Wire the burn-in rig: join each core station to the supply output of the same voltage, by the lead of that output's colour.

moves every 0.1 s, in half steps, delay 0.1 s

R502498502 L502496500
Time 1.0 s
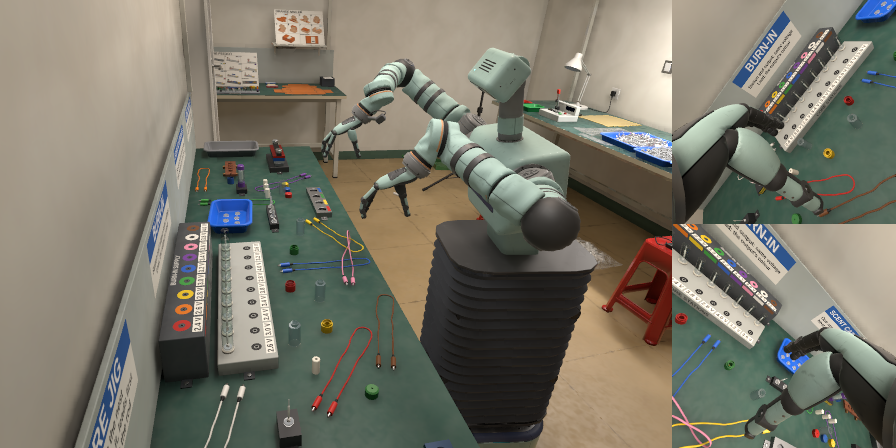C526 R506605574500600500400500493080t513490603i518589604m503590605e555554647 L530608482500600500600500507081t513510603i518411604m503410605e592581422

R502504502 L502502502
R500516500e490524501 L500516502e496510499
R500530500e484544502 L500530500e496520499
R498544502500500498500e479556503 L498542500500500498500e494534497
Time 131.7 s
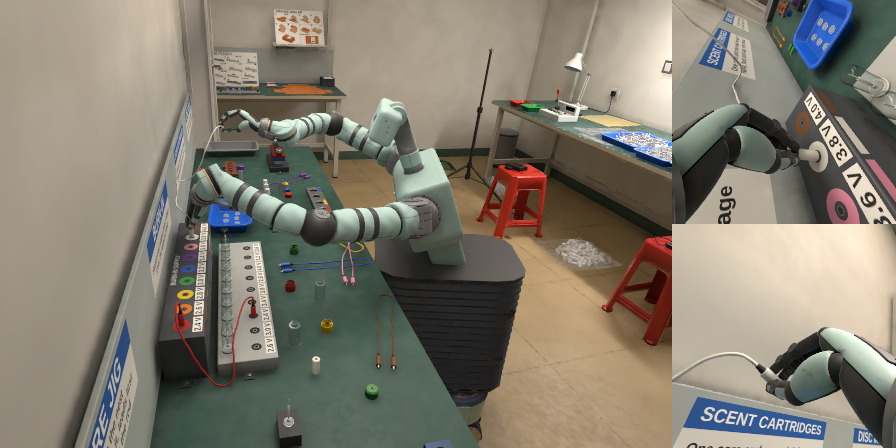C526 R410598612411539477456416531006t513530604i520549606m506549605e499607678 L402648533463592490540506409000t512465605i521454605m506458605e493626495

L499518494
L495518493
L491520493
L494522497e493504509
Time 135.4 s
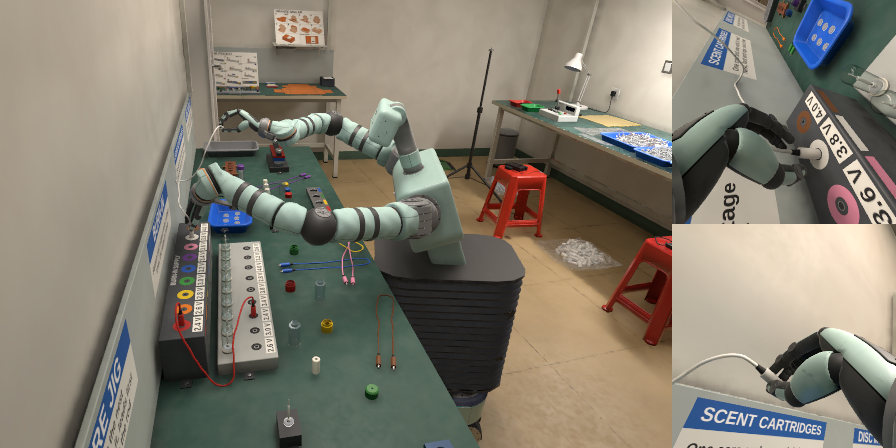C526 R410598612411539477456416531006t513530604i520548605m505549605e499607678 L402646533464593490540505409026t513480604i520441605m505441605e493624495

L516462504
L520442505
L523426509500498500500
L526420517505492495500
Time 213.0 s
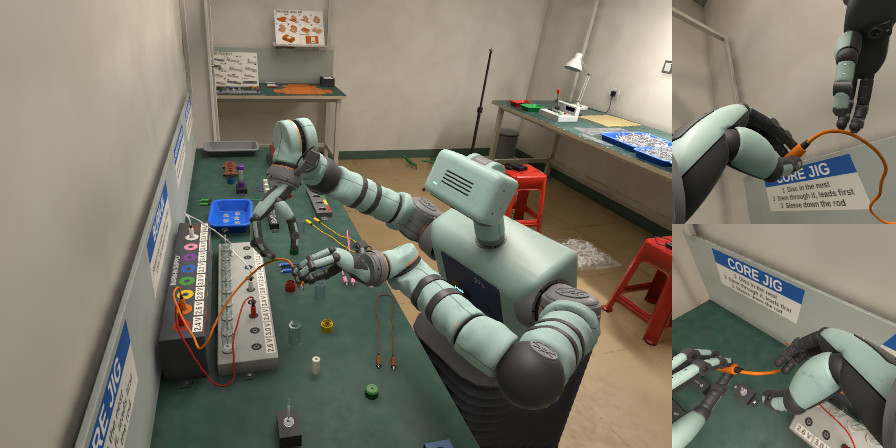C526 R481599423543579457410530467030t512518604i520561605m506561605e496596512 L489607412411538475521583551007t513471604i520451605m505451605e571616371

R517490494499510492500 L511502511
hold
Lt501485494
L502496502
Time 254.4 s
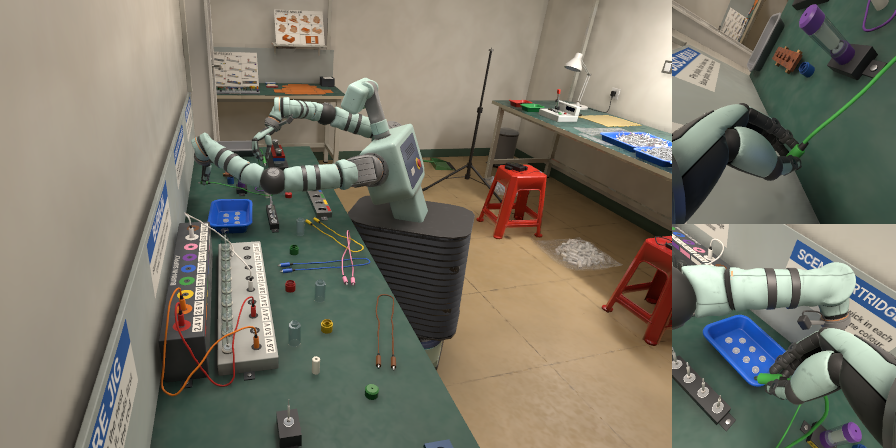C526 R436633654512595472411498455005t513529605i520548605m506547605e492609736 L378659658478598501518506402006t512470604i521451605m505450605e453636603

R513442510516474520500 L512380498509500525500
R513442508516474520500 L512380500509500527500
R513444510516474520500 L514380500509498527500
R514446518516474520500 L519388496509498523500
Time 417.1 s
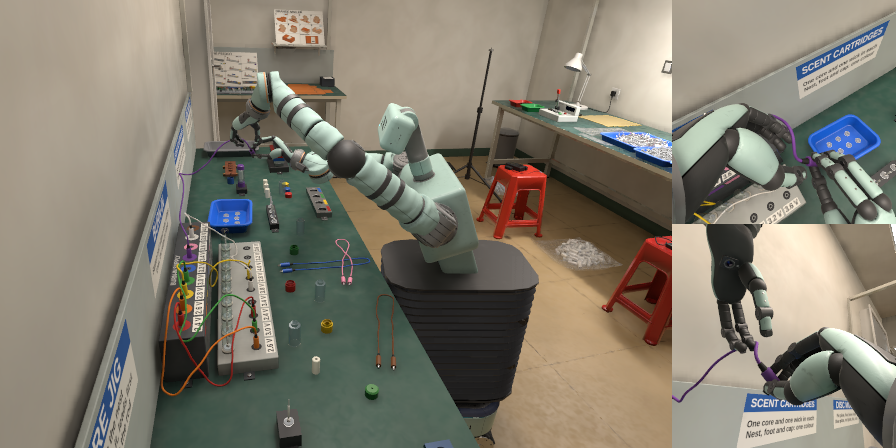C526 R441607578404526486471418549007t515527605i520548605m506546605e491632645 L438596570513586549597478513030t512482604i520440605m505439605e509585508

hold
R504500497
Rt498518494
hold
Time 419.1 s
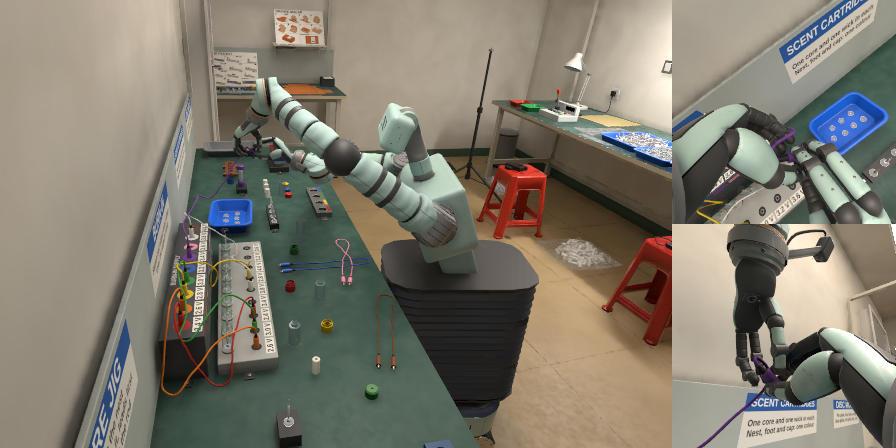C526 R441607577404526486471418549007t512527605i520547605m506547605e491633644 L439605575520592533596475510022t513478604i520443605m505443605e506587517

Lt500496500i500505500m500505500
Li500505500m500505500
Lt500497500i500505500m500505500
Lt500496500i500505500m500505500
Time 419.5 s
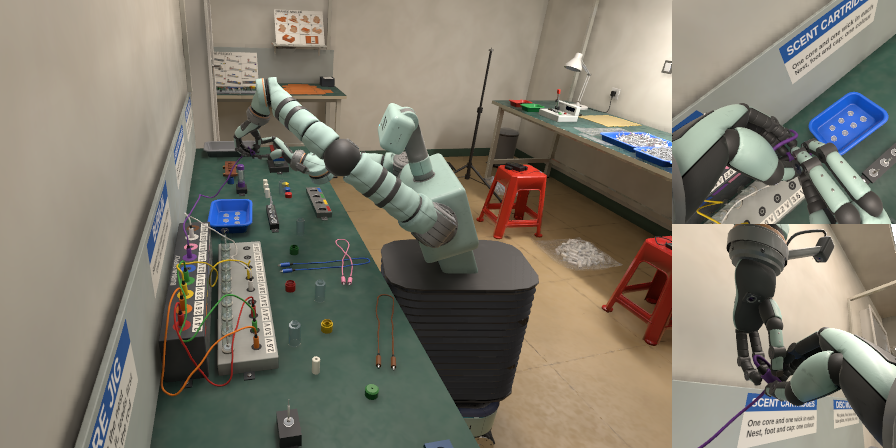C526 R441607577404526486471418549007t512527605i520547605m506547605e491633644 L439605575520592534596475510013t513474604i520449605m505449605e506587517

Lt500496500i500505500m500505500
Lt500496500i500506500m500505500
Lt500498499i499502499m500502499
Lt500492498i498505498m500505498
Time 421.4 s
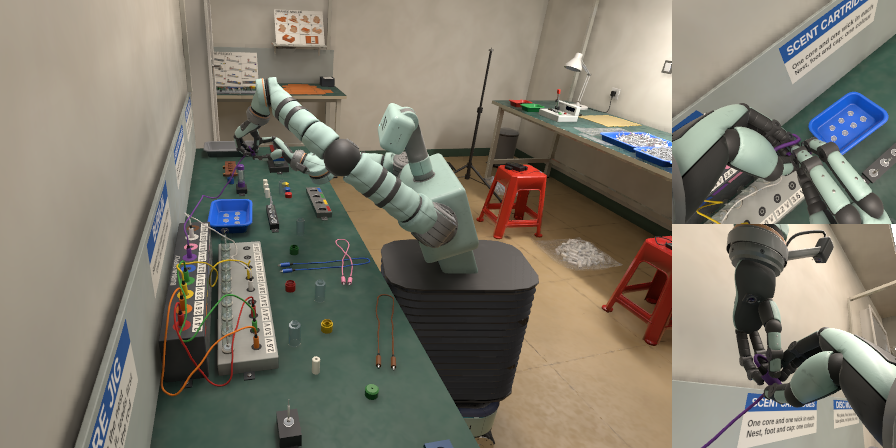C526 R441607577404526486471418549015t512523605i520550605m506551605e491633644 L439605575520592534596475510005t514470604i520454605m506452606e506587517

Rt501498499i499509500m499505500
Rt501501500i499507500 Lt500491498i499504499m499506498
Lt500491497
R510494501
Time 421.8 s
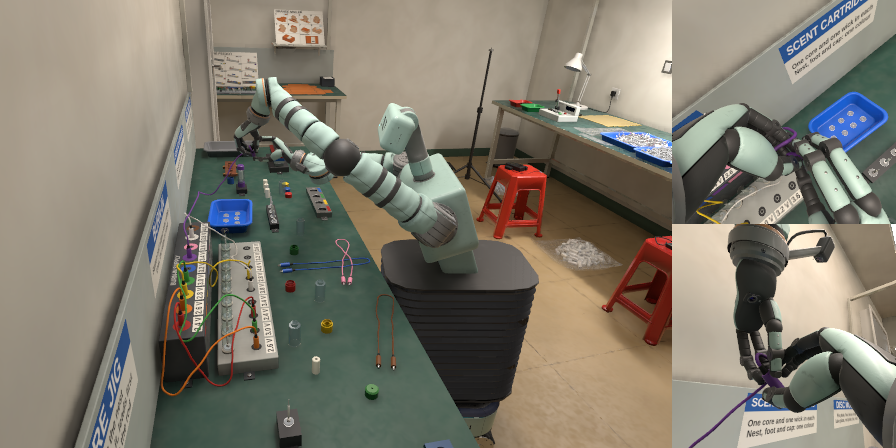C526 R441607577404526486471418549023t513522605i519559605m505556605e491633644 L439605575520592533596475509005t514471605i520455605m505452606e506587517

R520492503i500501501e500518498 L504498499t500490497i499504499
R532490504i501497501e501530496 L504500497
R542488505 L505502489498502502500
R541490509502498496500 L508512467493510505500
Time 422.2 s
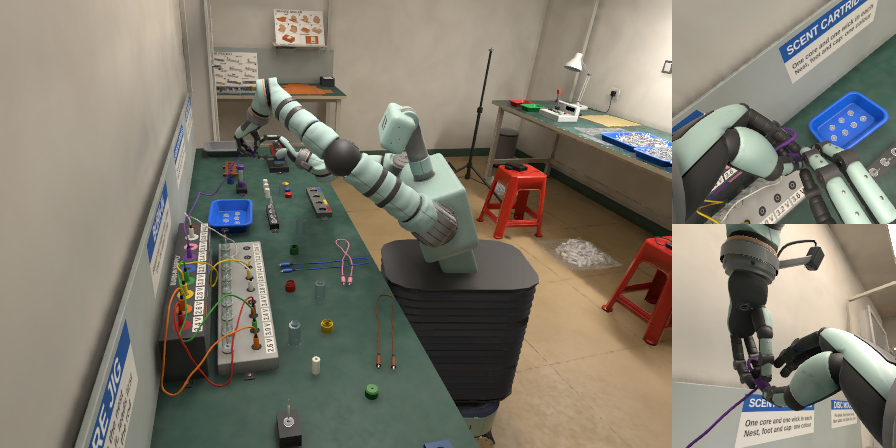C526 R447606578404526486471418549022t513522605i520558606m505556606e491637643 L439606574520592533597476509004t514471605i520456605m505452606e506587515

R537496513505496489500 L511524443487516510500
R526506517508494481500 L514534419482522514500
R518514520511490473500 L519540402480526516500
R513518524514488470500e506502531 L519544396478528517500t500489497i499505498m500507497
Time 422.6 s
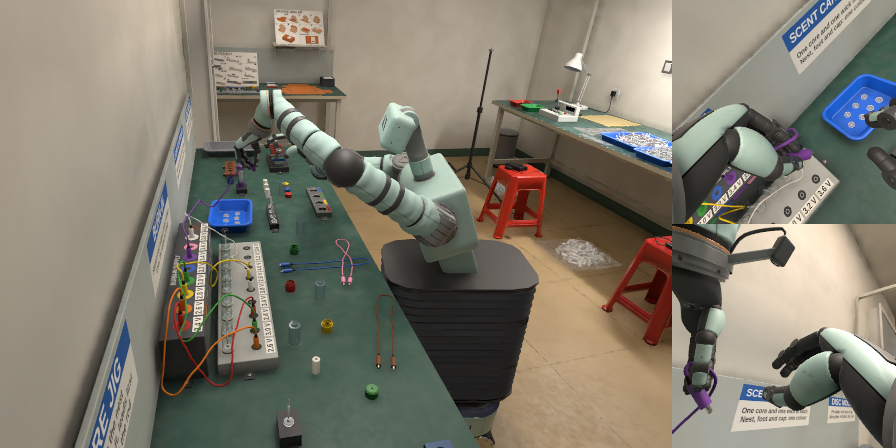C526 R453608582410540483456420542021t513522605i520557606m505556606e492641646 L442614557514597518599486496004t514471605i520456605m505452606e509590496

R511520526514488468500e506500533 L520546394476530517500t500488496
R509520525514488468500e506502529 L519546396476530517500t500487495i498506497m500508496
R509520525514488468500e508492533 L519546396476528517500t500486495
R511520526514488466500e508486535 L519546396476528517500i499505498
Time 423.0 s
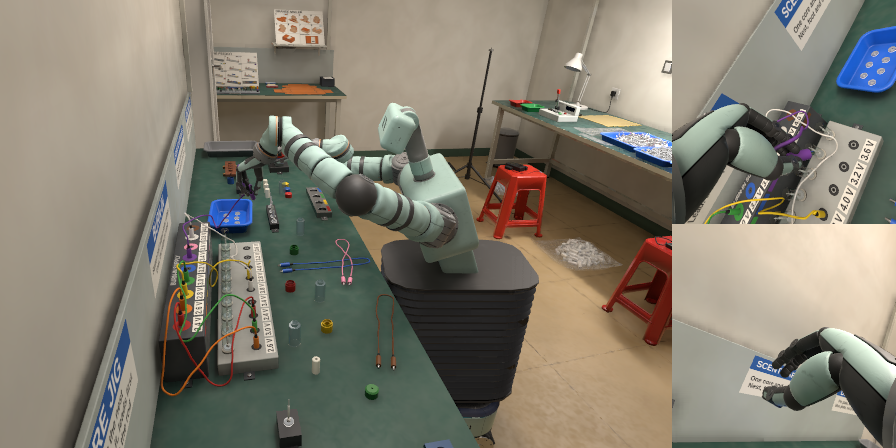C526 R455614588425563480434430528021t513522605i520557606m505556606e493640653 L445625532502600498597498475003t513471605i520457605m505452606e517598474

R511520526514488466500 L521546398478530515500t500490497i499503499m499507497
R509522525514488468500 L521548396478530515500
R507522525516488468500 L519548396476528517500i499503499
R509520523514488466500 L519546398476528517500
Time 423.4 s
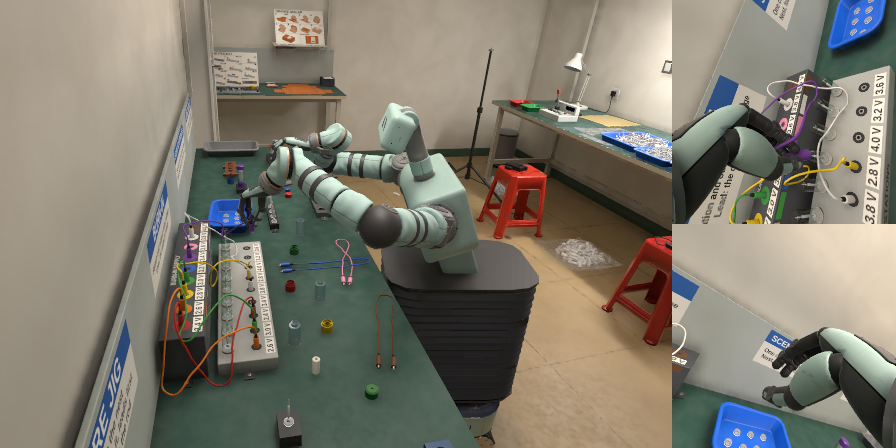C526 R457620593445582483417446514021t513522605i520557606m505556606e495638659 L449636508486597482589504454004t513471605i520457605m505453606e530607457

R509520523514488466500 L521548402478528515500
R509522525514488468500 L517554417482522514500
R509524525514486468500 L512562437485516510500
R507524527514486466500 L508568467491510505500
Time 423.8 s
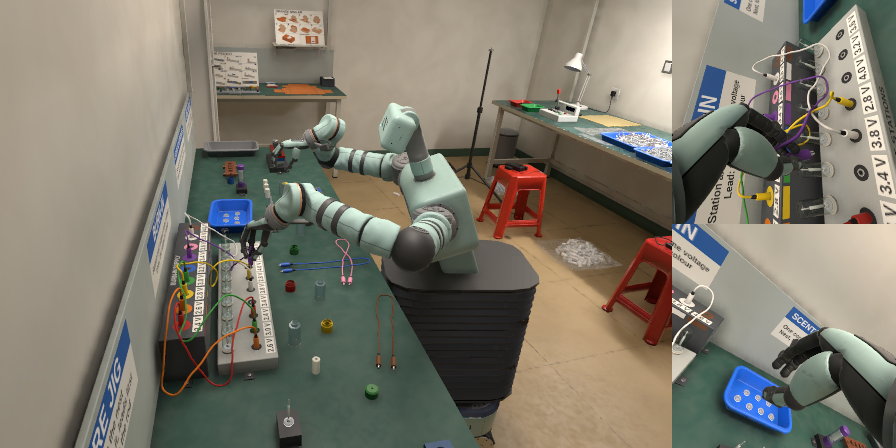C526 R459626598469594488405468500021t513522605i520557606m505556606e497635665 L452649489472592472579506439004t513471605i520457605m505453606e545613449

R507522527514488466500 L504570488
R507522523514490470500 L502560498498502500500
R507520521512490471500 L504548502
R506512517509492477500 L504532502500500500500
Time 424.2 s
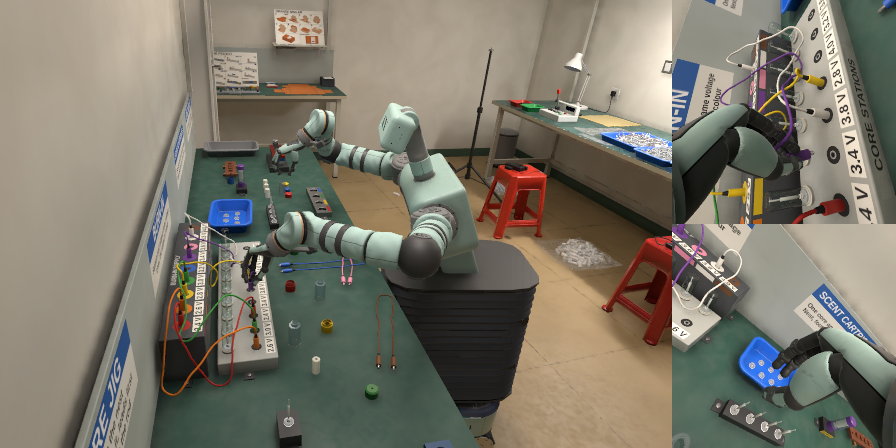C526 R461632604493600497401493489021t513522605i520557606m505556606e499631669 L452663488471591471577505437004t513471605i520457605m505453606e545615448

R505508511506494487500 L502516502
R503502504503496494500e497510494 L502504502e491496505
hold
R504498502
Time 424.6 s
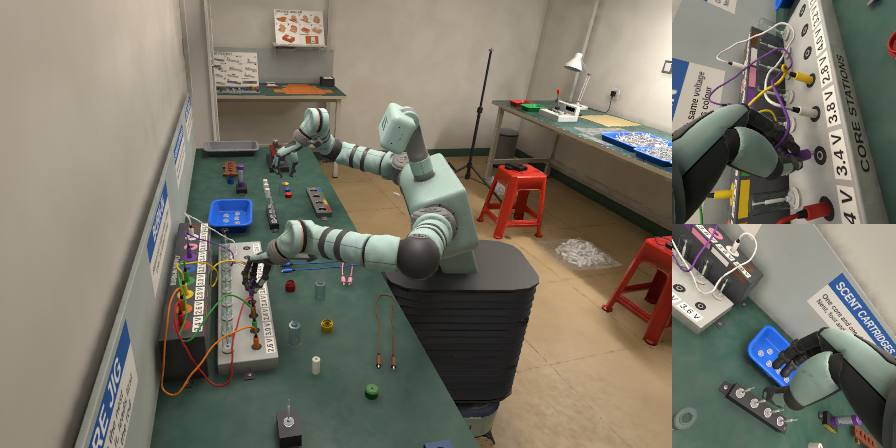C526 R461633605500600500401500486021t513522605i520557606m505556606e499631669 L452666488470591471577505437004t513471605i520457605m505453606e545615448

hold
L502498502498500500500
L501502504486500498500
L503504508474500499500
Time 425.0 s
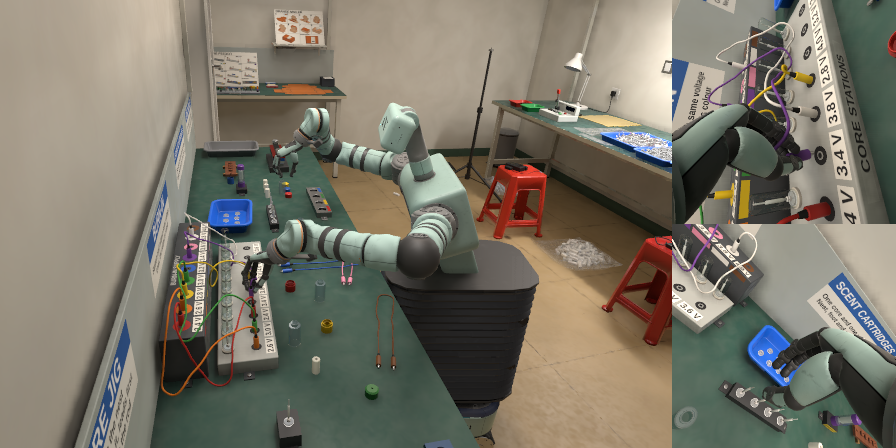C526 R461634605500600500401500486021t513522605i520557606m505556606e499631669 L452667488471590467577502437003t513471605i520457605m505453606e544615448

L503506510472500500500
L501508508476500499500
L501508504
R502496500 L504506502496500499500
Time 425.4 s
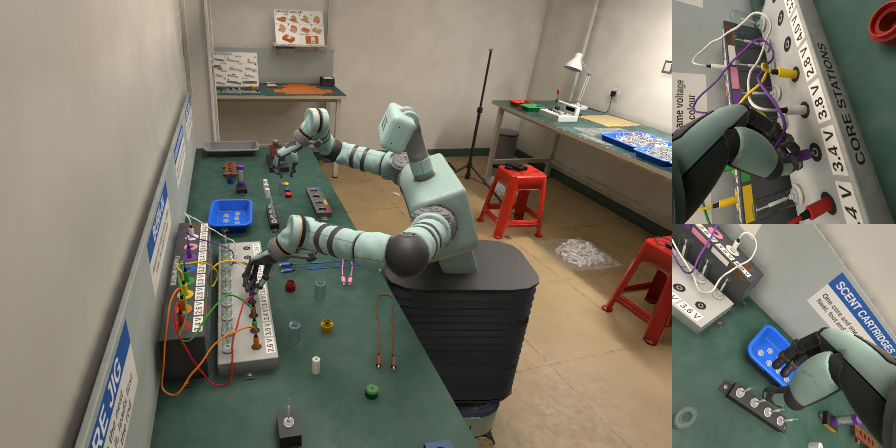C526 R461634605500600500401500486021t513522605i520557606m505556606e499631669 L452669489472584453577491437003t513471605i520457605m505453606e539615450

hold
hold
Lt500488496i499504498
Lt501487495m500508496
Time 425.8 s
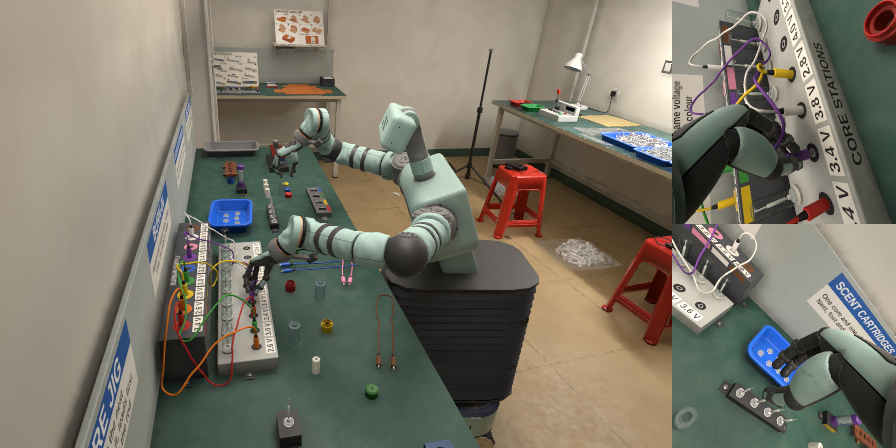C526 R461634605500600500401500486021t513522605i520557606m505556606e499631669 L452669489472583453577491437003t513471605i520457605m505453606e539616450

Lt501485495i499505498m500509496
L500500498506500499500t501484494i498506498
L499502496507500495500
L498504502493500491500
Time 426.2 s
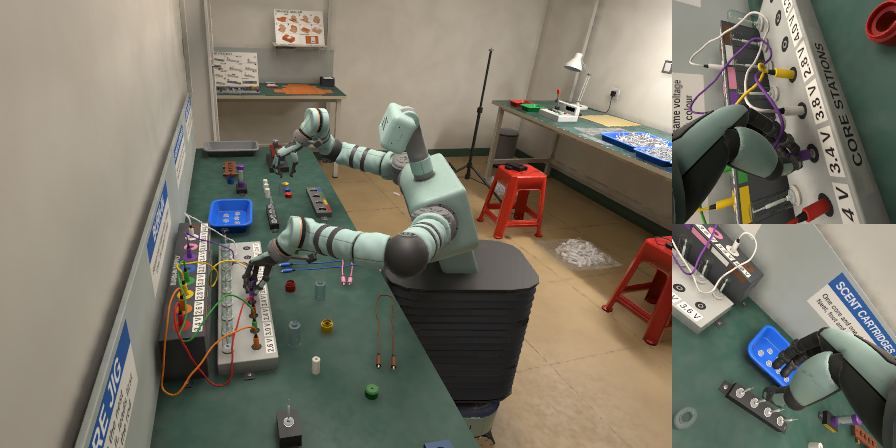C526 R461633605500600500401500486021t513522605i520557606m505556606e499631669 L452669489473585455577491437003t513470604i520457605m505453606e539616450

L499506508479500493500
L503506504479500509500
L510504501491500523500
L511502493513500522500
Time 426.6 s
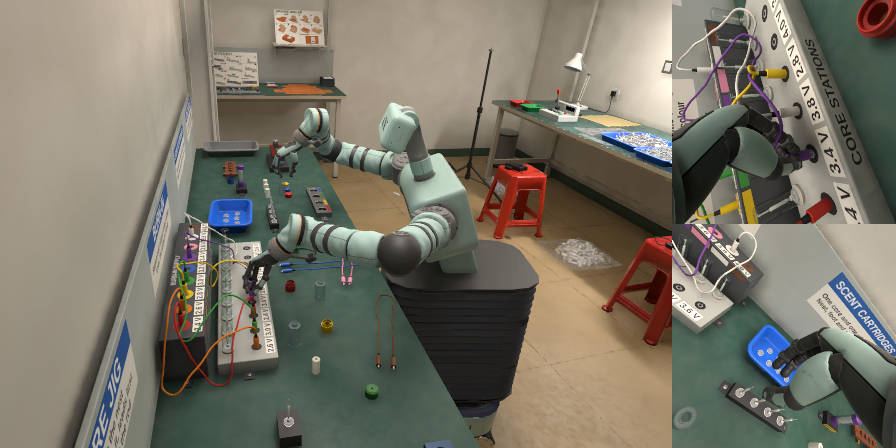C526 R461634605500600500401500486021t513522605i520557606m505556606e499631669 L452670490469578445578488439003t513470604i519457605m505453606e538616450

L506500487529500510500
L498502486526500489500
L491504493511502475500
L492506503489502478500
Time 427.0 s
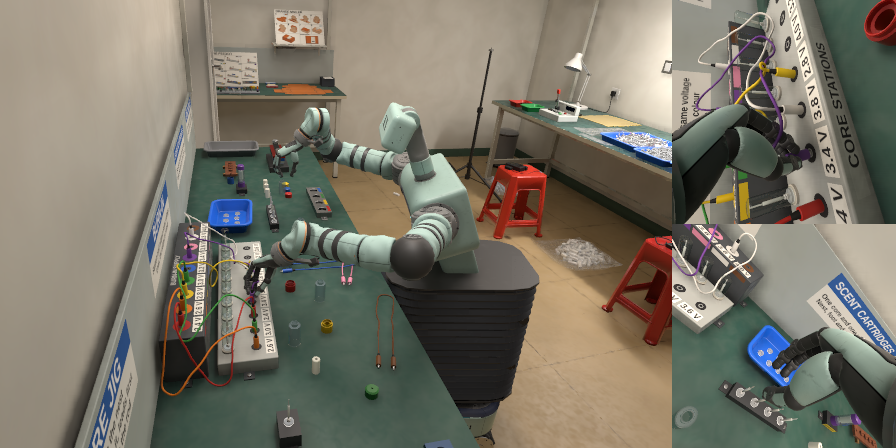C526 R462633605500600500401500486021t513522605i520557606m505556606e499631669 L452670488472586458577494437003t513470604i519457605m505453606e540616449

L497508508473500489500
L503506504486500502500
L506504497504500513500
L507504493507500511500
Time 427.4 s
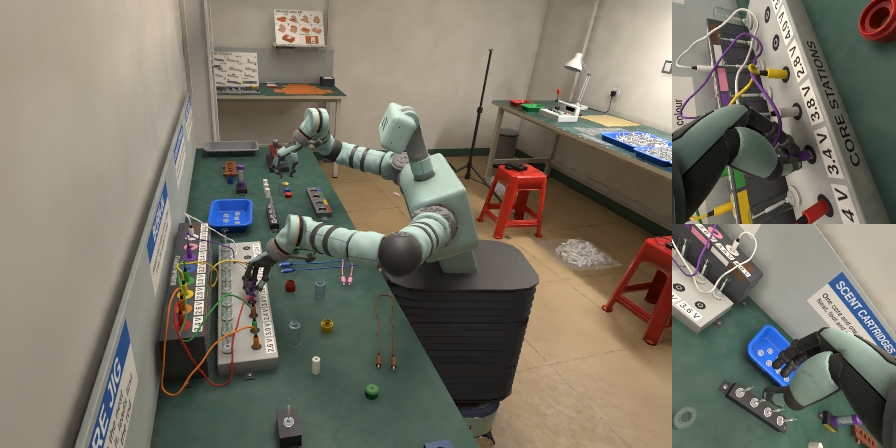C526 R461634605500600500401500486021t513522605i520557606m505556606e499631669 L452670489472582450577489438003t513470604i519457605m505453606e538616450

L505504495503500504500
hold
hold
L499504496507500495500t502483494m500510495
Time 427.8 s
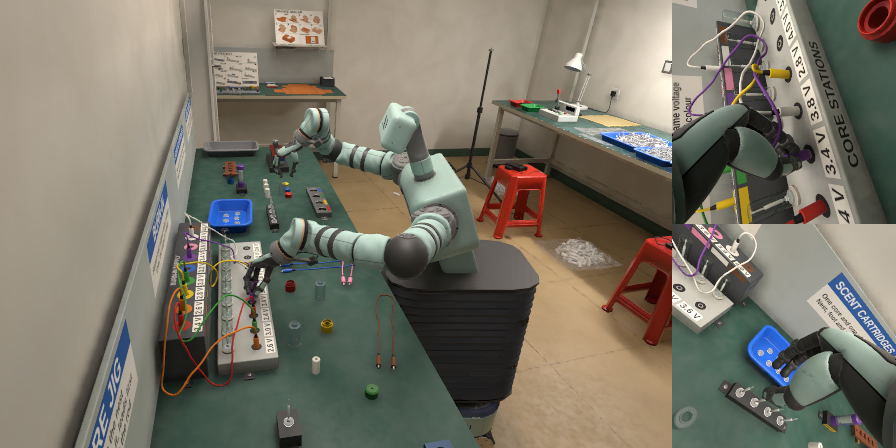C526 R461634605500600500401500486021t513522605i520557606m505556606e499631669 L452670489470582452578491438003t513470604i519457605m505453606e539616450

L499504494509500491500i499506497
L498506498495500489500
L498508504479500491500
L503508504479500507500
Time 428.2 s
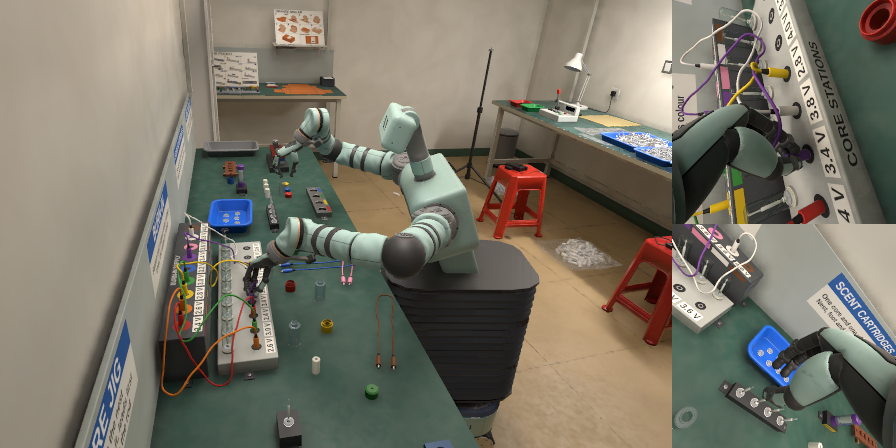C526 R461633605500600500401500486021t513522605i520557606m505556606e499631669 L452671489475582448577484438003t513471605i520457605m506453606e536617451

L510506501491500523500
L509502493513500522500
L505502489529500510500
L500502488526500489500
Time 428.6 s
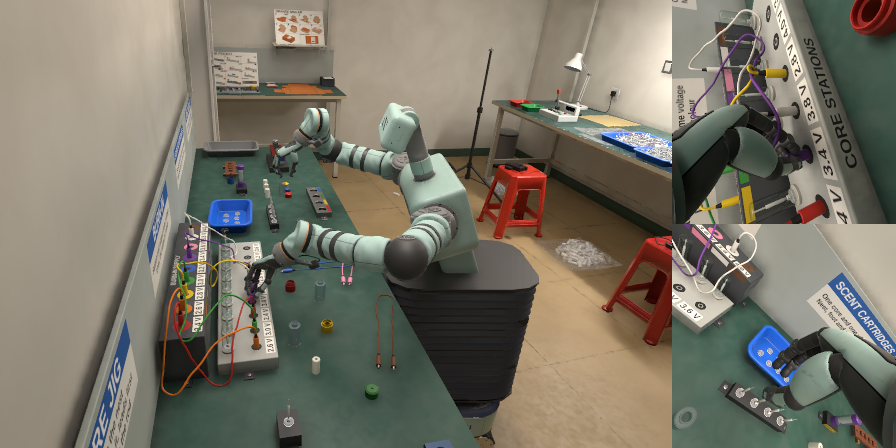C526 R461633605500600500401500486021t513522605i520557606m505556606e499631669 L453671489465581454578498438003t513470604i520457605m506452606e541617449

L495502493511502475500e478494511
L494506503489502478500
L497508508471500490500
L503510504475500509500
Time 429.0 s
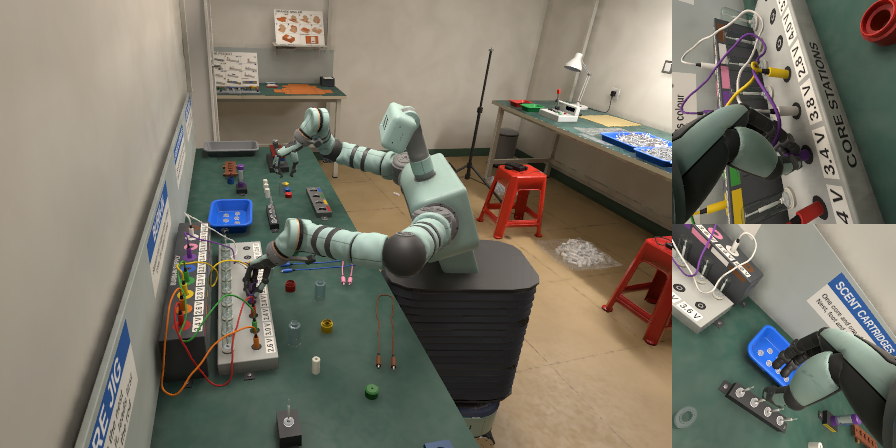C526 R461633605500600500401500486021t513522605i520557606m505556606e499631669 L452671489475582449577484438003t513471605i520458604m506453606e536616451

L508508499491500523500
L509506493513500522500
L505504489527502511500
L501502492515500496500
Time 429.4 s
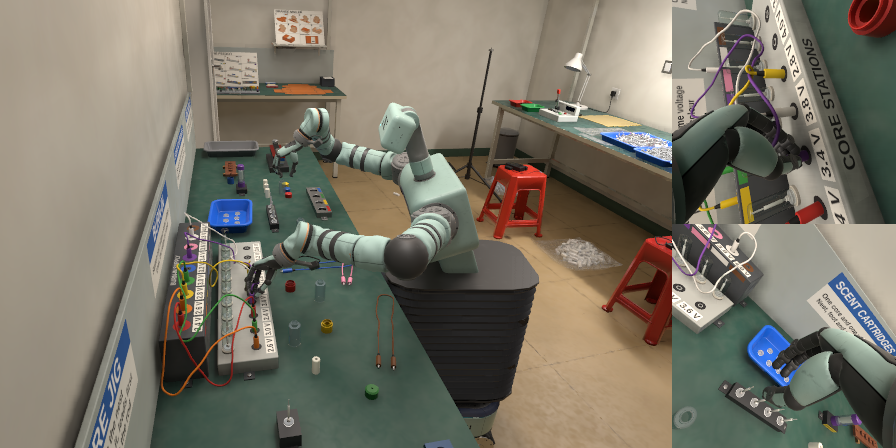C526 R461633605500600500401500486021t513522605i520557606m505556606e499631669 L453672489464581453578498437000t514468604i519459604m506452606e541617449

L497502496496500485500
L496500499494500487500
L498498500
L500494498
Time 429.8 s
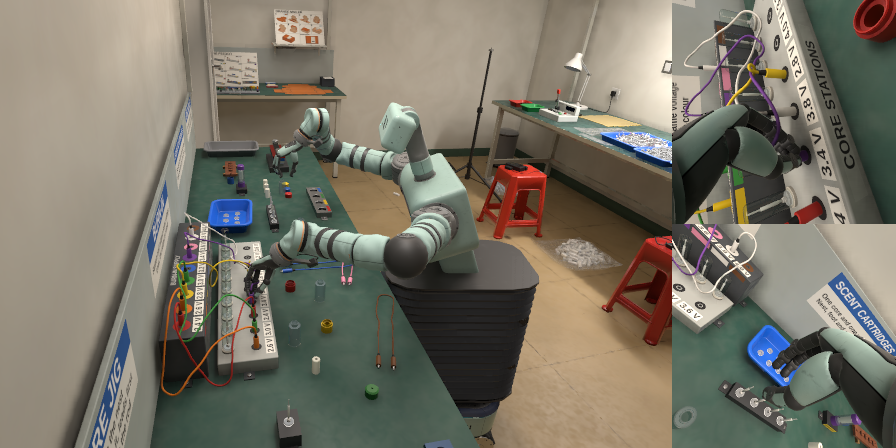C526 R461634605500600500401500486021t513522605i520557606m505556606e499631669 L452672489471582452578491438000t514468604i520459604m506452606e539616450

L502492498
L502492500
hold
hold
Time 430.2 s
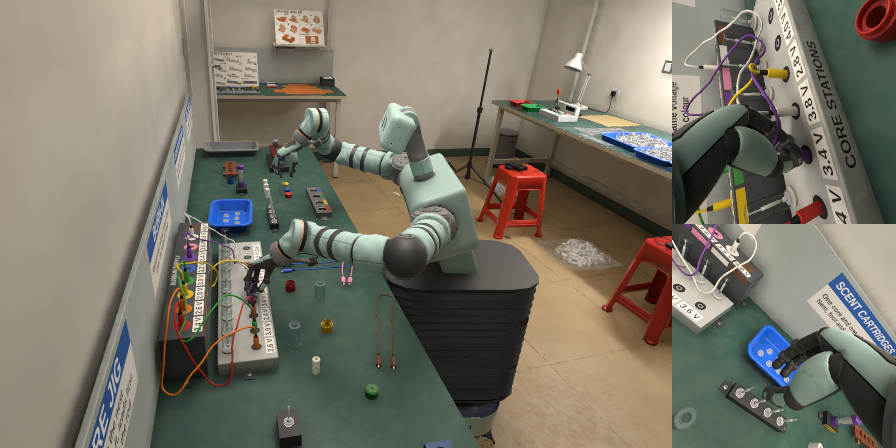C526 R461633605500600500401500486021t513522605i520557606m505556606e499631669 L452671489471583452578491438000t515467604i520459604m506452607e539616450

Lt499487495i499503499
hold
Lt499493497i500499500m499506496
Lt498504500i500490501m499497498
Lt497512500i501484501m500491498
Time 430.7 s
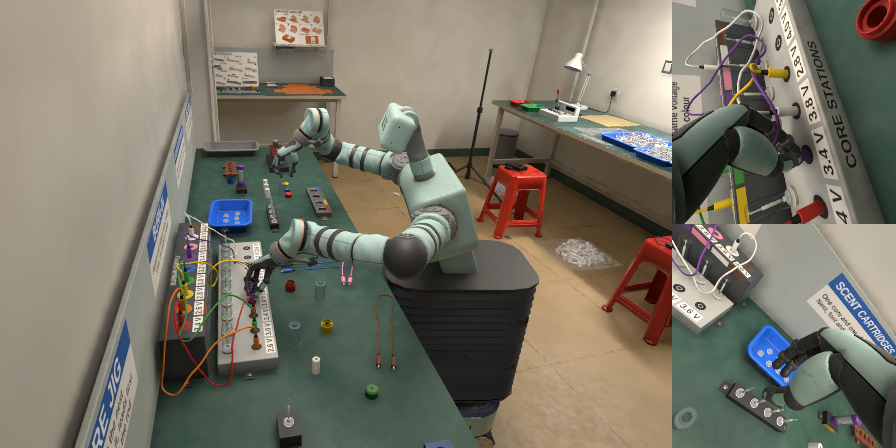C526 R461633605500600500401500486021t513522605i520557606m505556606e499631669 L452671489471583452578491438002t516468604i520456604m506451606e539616450

Lt497513501i500484501m500490500
Lt498511500m499492500
Lt499504500i500496500m499497500
hold
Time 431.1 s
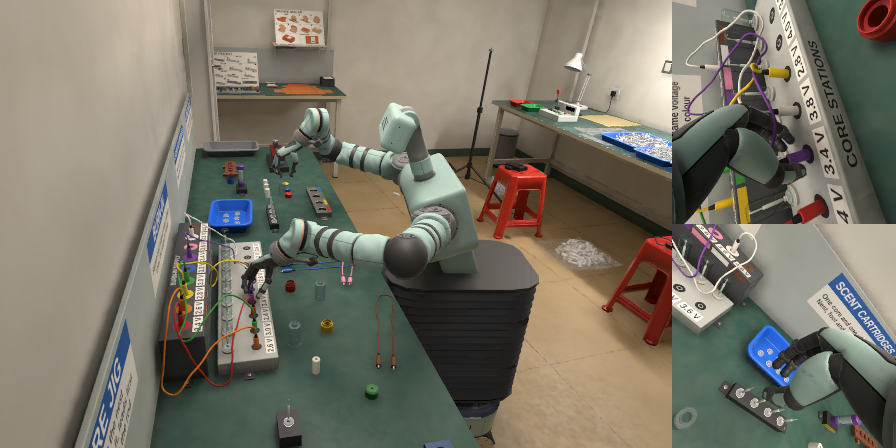C526 R461634605500600500401500486021t513522605i520557606m505556606e499631669 L452671489470583452578491438027t512481604i520441605m505441605e539616450

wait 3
L502494502
L503488504
L509474511
L514460518
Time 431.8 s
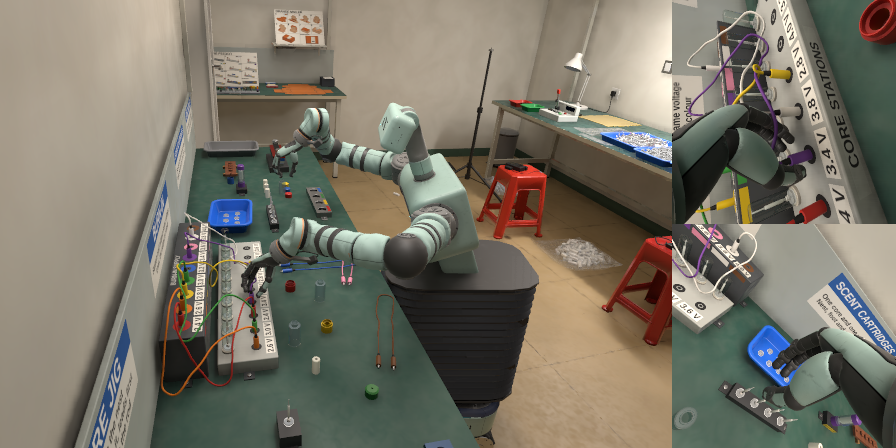C526 R461634605500600500401500486021t513522605i520557606m505556606e499631669 L453669490470583452578491438027t512480604i520441605m505441605e540616450

L523444525
L531426528
L543412528
L551402529
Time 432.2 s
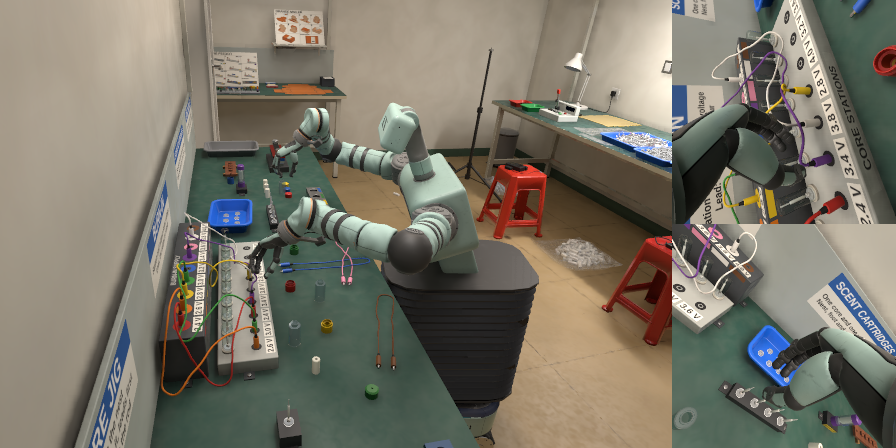C526 R461634605500600500401500486021t513522605i520557606m505556606e499631669 L459654495470582452578492438027t512480604i520441605m505441605e543612450

L551400529
L547406526
L536428519
L525452513
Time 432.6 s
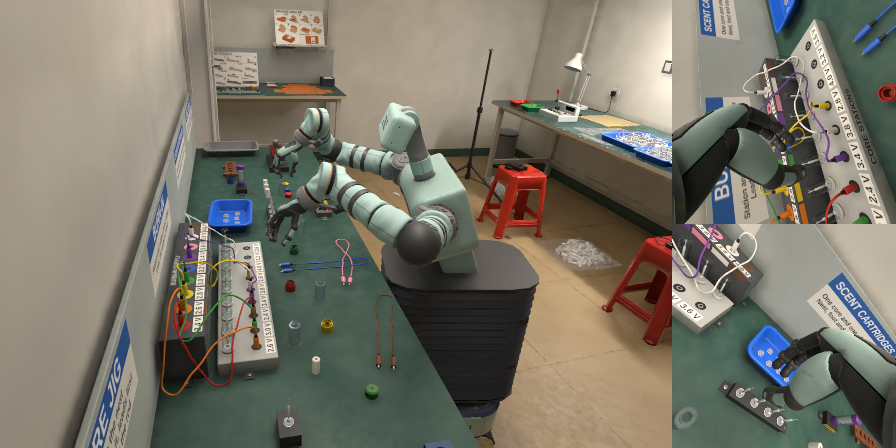C526 R461633605500600500401500486021t513522605i520557606m505556606e499631669 L469635501470582452578492437027t512480604i520441605m505441605e545608450

L513474508e497488506
hold
hold
hold
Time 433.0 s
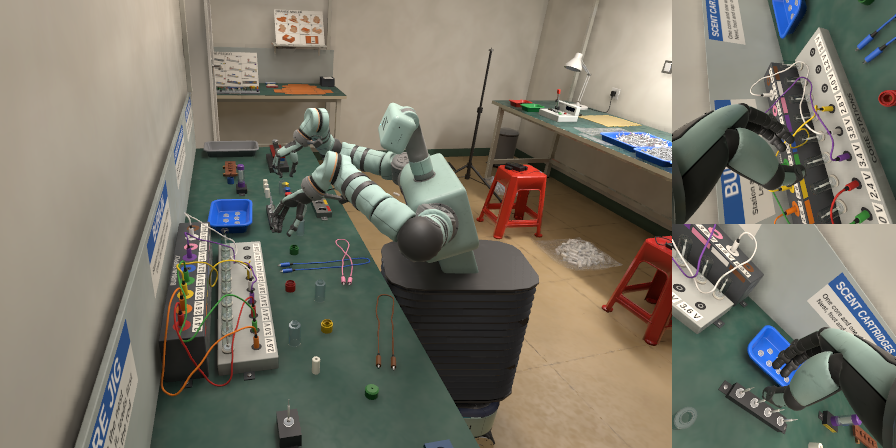C526 R461634605500600500401500486021t513522605i520557606m505556606e499631669 L470632501470583452578491438027t512480604i520441605m505441605e546606451

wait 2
B498503500
B494509501
B489516501
B485523501
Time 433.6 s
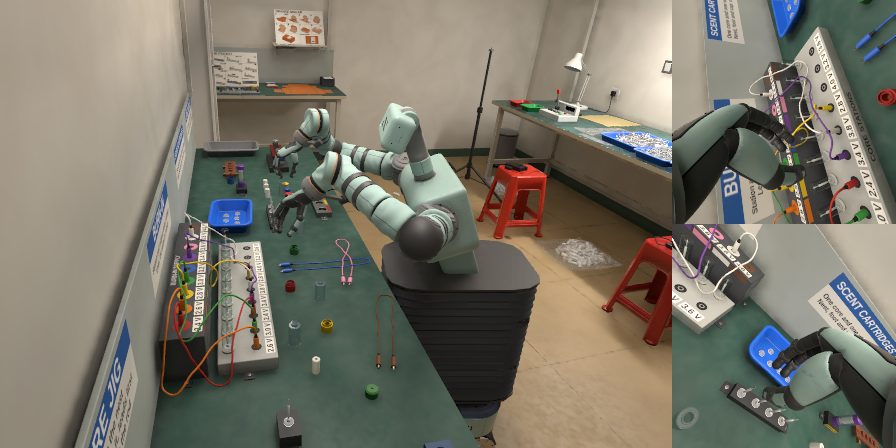C526 R462634603500600499401500486021t513522605i520557606m505556606e501631665 L472632500471582451578491438027t512480604i520441605m505441605e548606447

B481529502
B477534502
B473539502
B470544503
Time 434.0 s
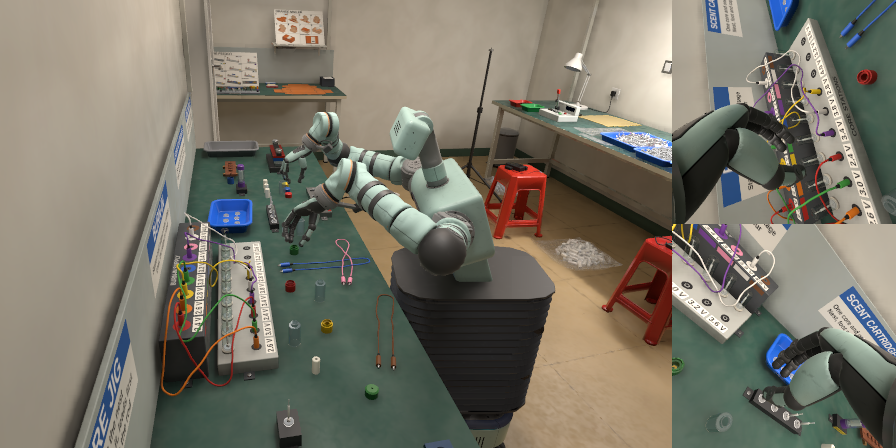C526 R472634588500600500401500486021t513522605i520557606m505556606e511631650 L482632485471583452578491438027t512480604i520441605m505441605e559606432

B468548503
B466552503
B464555504
B462556504
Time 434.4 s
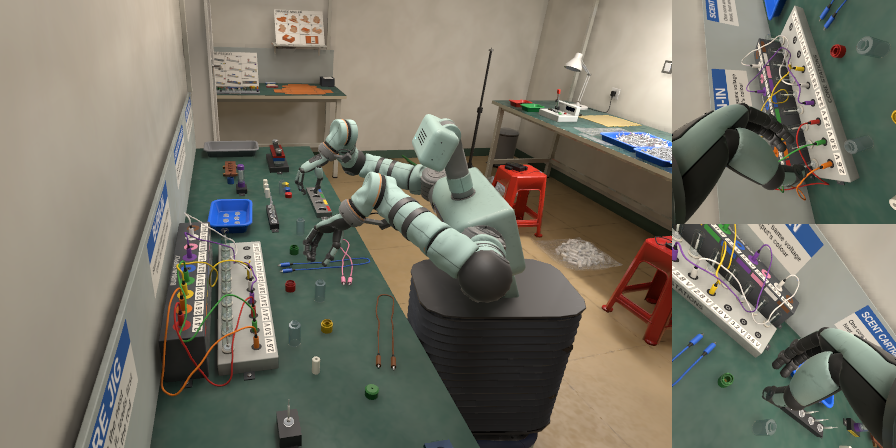C526 R487634565500600500401500485021t513522605i520557606m505556606e525631626 L497632462471582451579491439027t512480604i520441605m505441605e576606409

B461557504
B461558503
B461558503
B462557504
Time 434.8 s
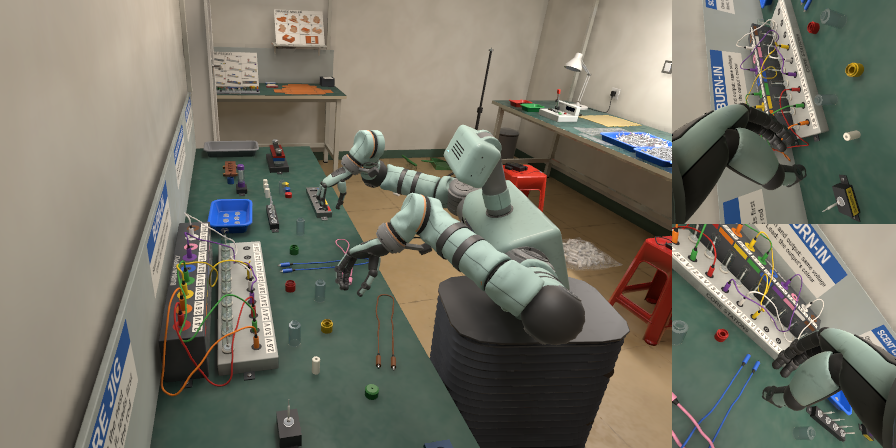C526 R504633538500600500401500484021t513522605i520557606m505556606e543631600 L516632435472583451579492440027t512480604i520441605m505441605e595606383

B463555504
B465552503
B467549503
B470545503
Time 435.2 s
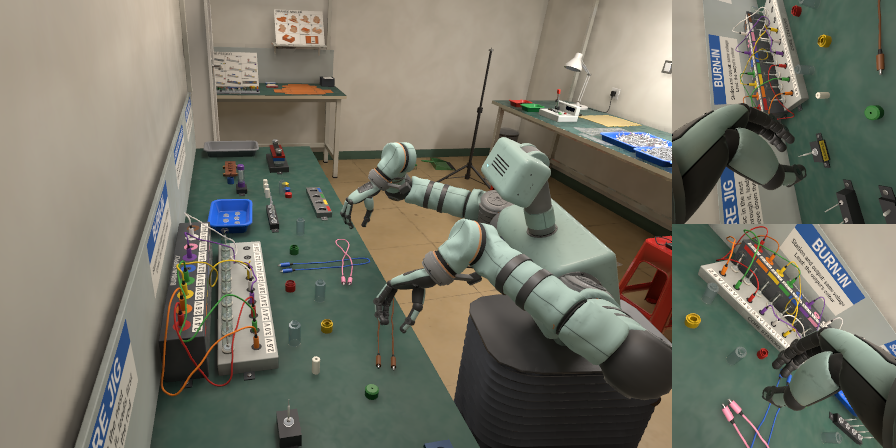C526 R521633513500600500402500482021t513522605i520557606m505556606e558631576 L534632410472583451580492441027t512480604i520441605m505441605e613606360

B472541503
B476536502
B480531502
B484525502
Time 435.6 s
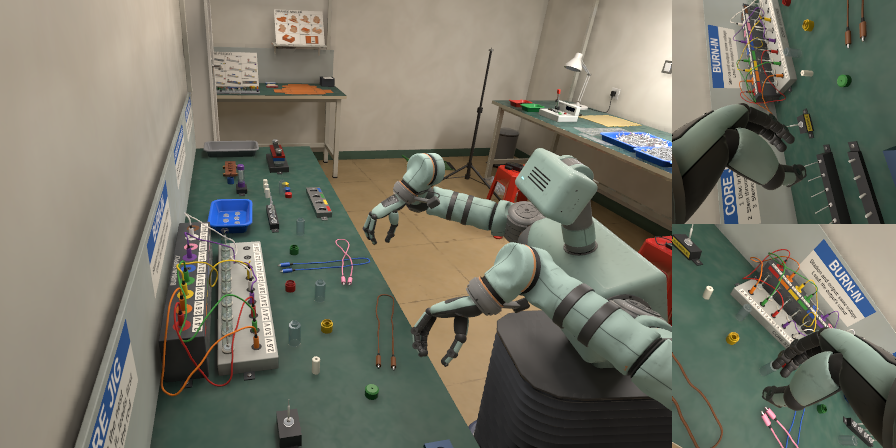C526 R534633495500600500402500482021t513522605i520557606m505556606e569631559 L548632392473583451580492441027t512480604i520441605m505441605e626606344

B488518501
B492511500
B496505500
hold
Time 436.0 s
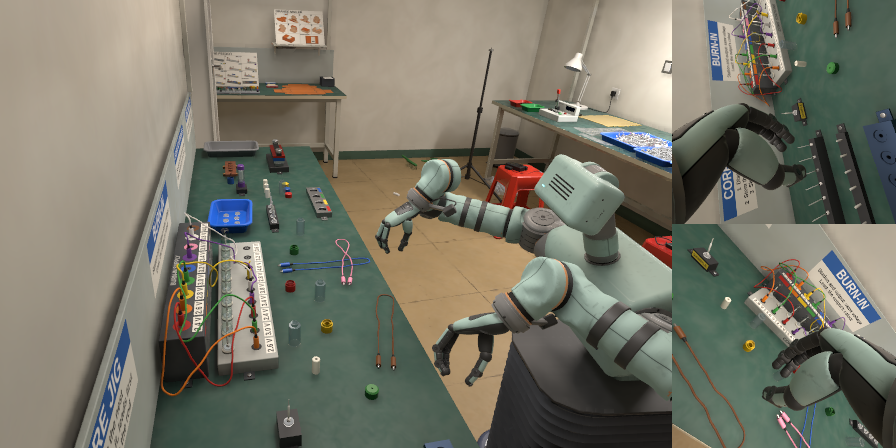C526 R539633488500600500402500481021t513522605i520557606m505556606e573631554 L553632385473583451581492441027t512480604i520441605m505441605e630606338

hold
hold
hold
hold
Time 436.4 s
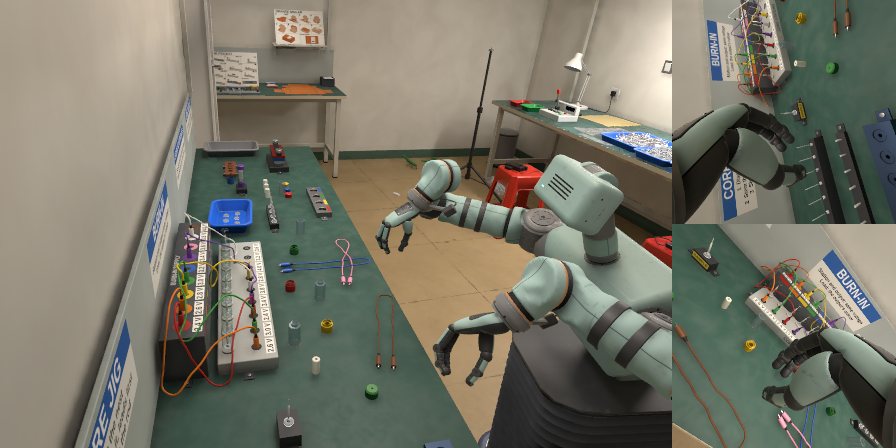C526 R538634488500600500402500481021t513522605i520557606m505556606e573631554 L553632385473583450581491442027t512480604i520441605m505441605e630606338

hold
hold
R496494501496506498500t500499500i500501500m500501500 L498504516504496499500t500499500i500501500m500501500
R490492499491514493500t500496500i500504500m500504500 L494514531510490497500t500498500
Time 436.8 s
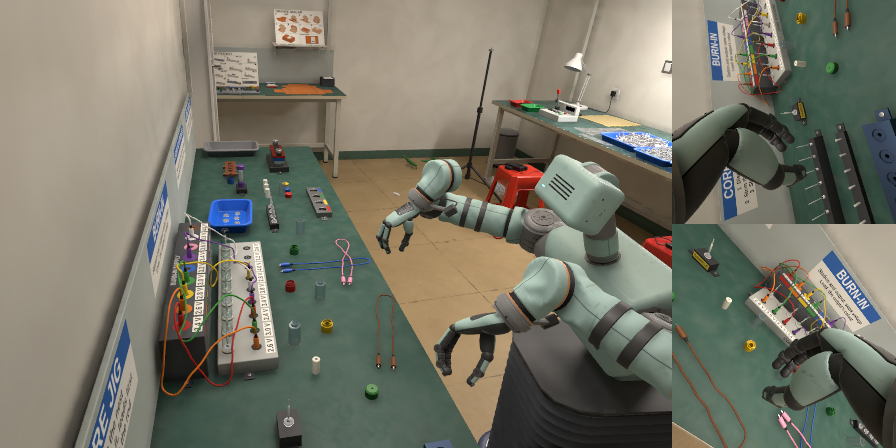C526 R538633488500600499402500482021t513522605i520557606m505556606e573630553 L553632386473583451581492442027t512480604i520441605m505441605e629606339

R482488498484522486500 L487528555517484496500t501493499i499503500m500503500
R476484497476530481500 L480540576525478495500t501500500i499500500m501500500
R470484498473536476500 L477546588529474496500t501495499i500503499m500503499
R470482498471538476500 L476548592531474496500t500501500i501501500m500501500
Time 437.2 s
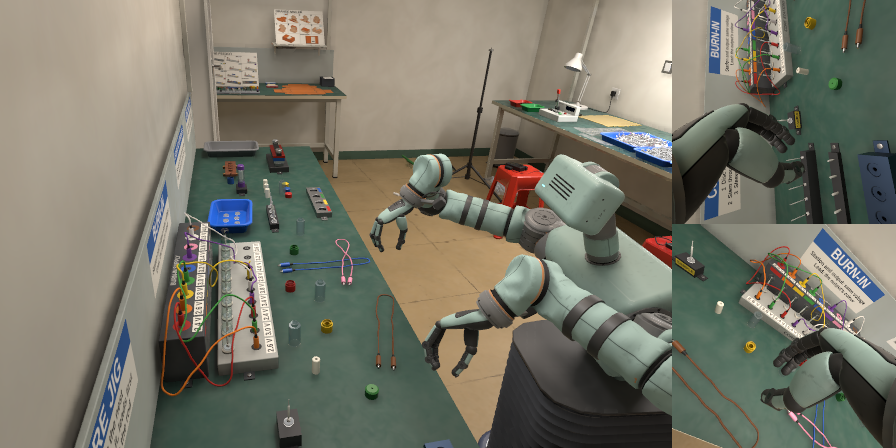C526 R534631487511598484401511500029t513519605i520560606m505560606e573626552 L549640399483590461588497453022t513477604i519443605m506443605e615605345

R470482496471540476500e494492483 L476548592531474494500t500496500i500502500m500502500
R470482496473540476500 L478550590531472494500t500491498i499504499m500504499
R472484494473538476500 L478550590531472494500t501486496i499507498m500507498
R472484496473538478500 L476548590531474496500t499505501i501499501m500498501e434514558
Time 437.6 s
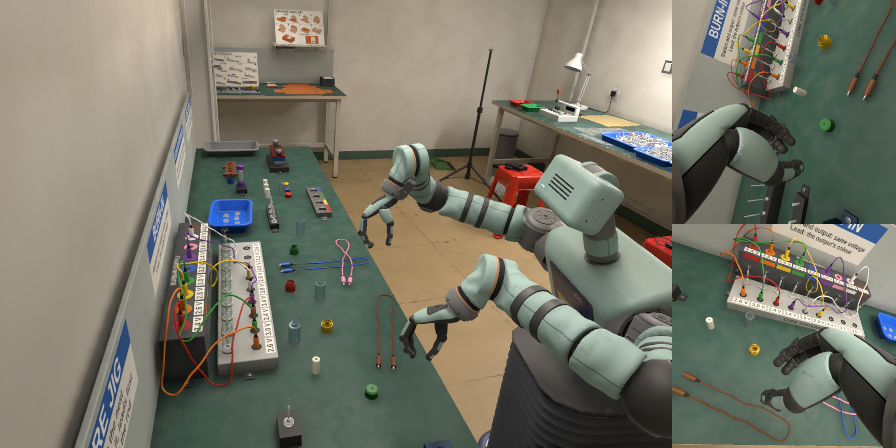C526 R527628485521589459409533525029t513518605i520561606m505560606e572622549 L544652420494598480596501473011t513471603i519447604m505447604e599606356

R472484496473538478500 L479548588531474496500e440516559
R476486495475534479500 L482544580529476496500
R484488496482526486500 L486532561521482497500i500498500
R492490497489518493500 L491520537514488498500
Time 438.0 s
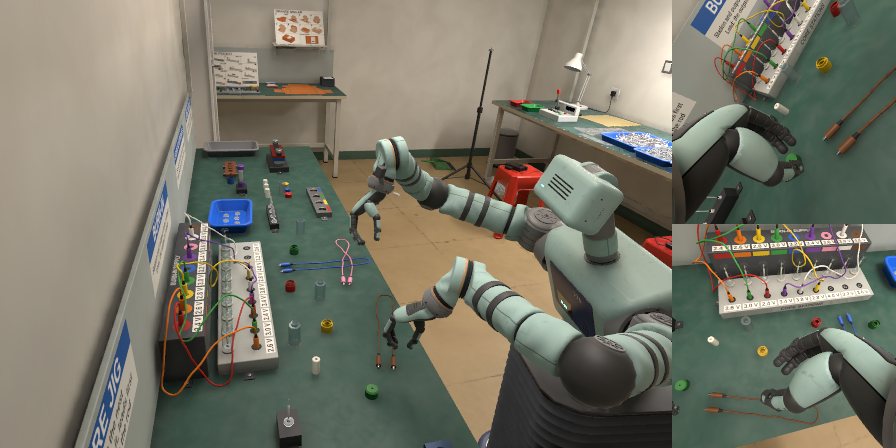C526 R520625483521575437425554539029t513518605i520561606m505560606e572620547 L539663439500600500600500491020t512477604i520445606m505444605e588609368

R498492500495508495500 L498508518
hold
R502498498
R502498498500500502500
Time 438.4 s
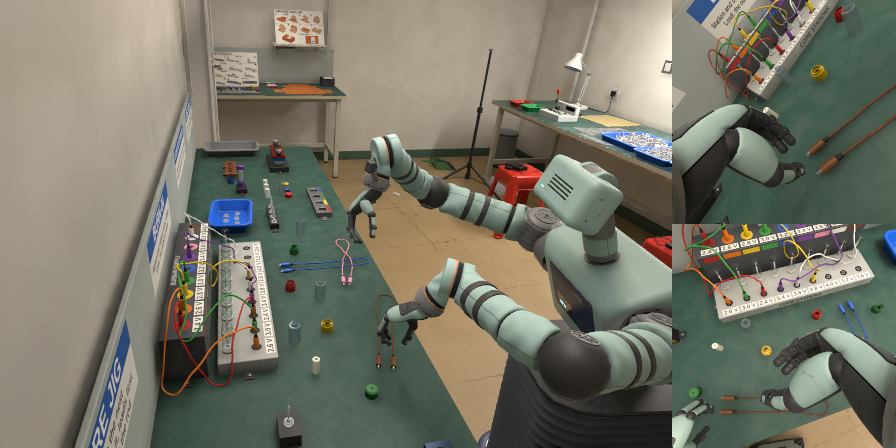C526 R519624483520572433429558541029t513518605i520561606m505560606e572620547 L538665442500600504600500495021t512477604i520444605m505444605e587610369

hold
hold
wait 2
L502496498
L500496498
